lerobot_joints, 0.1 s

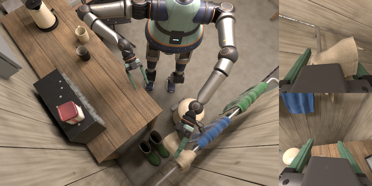R joints 109 78 -112 137 -126 37 -134, 452 -182 301, 70 45 -55, 53 -85 -1, 64. L joints 102 1 -131 42 -152 7 -143, 788 -1 358, 88 -40 -25, -37 -27 -89, 78. Torso joints 406. Camera 813 -138 1224, -32 -5 -95, -10 99 -2
{"right_j1.pos": 109.1, "right_j2.pos": 78.2, "right_j3.pos": -111.9, "right_j4.pos": 137.4, "right_j5.pos": -126.2, "right_j6.pos": 37.2, "right_j7.pos": -133.8, "right_grip.pos": 80, "left_j1.pos": 101.7, "left_j2.pos": 0.6, "left_j3.pos": -130.6, "left_j4.pos": 41.9, "left_j5.pos": -151.9, "left_j6.pos": 6.9, "left_j7.pos": -143.4, "left_grip.pos": 97, "t1.pos": 406.5}

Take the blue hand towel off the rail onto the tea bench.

{"right_j1.pos": 109.1, "right_j2.pos": 78.2, "right_j3.pos": -111.9, "right_j4.pos": 137.3, "right_j5.pos": -126.2, "right_j6.pos": 37.2, "right_j7.pos": -133.8, "right_grip.pos": 80, "left_j1.pos": 100.4, "left_j2.pos": 1.2, "left_j3.pos": -129.0, "left_j4.pos": 42.4, "left_j5.pos": -153.4, "left_j6.pos": 7.6, "left_j7.pos": -143.7, "left_grip.pos": 100, "t1.pos": 406.4}
